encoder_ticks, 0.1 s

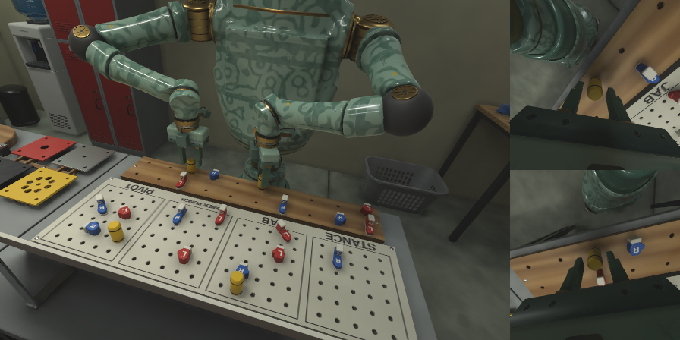R joints 79 53 -114 138 81 -88 118, 261 -198 881, -1 1 -100, 0 100 1, 42. L joints 82 16 -113 124 90 -90 75, 262 36 879, 0 0 -100, 91 42 0, 42. Torso joints 372. Base. Camera 853 128 1326, -80 -16 -58, -25 96 8
2947,2651,754,3622,2971,1050,3393,42,2983,2225,760,3455,3077,1022,2904,42,372,0,0,2048

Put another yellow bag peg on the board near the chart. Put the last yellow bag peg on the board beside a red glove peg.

2946,2646,752,3625,2967,1042,3405,2,2983,2225,760,3454,3077,1023,2903,2,372,0,0,2048
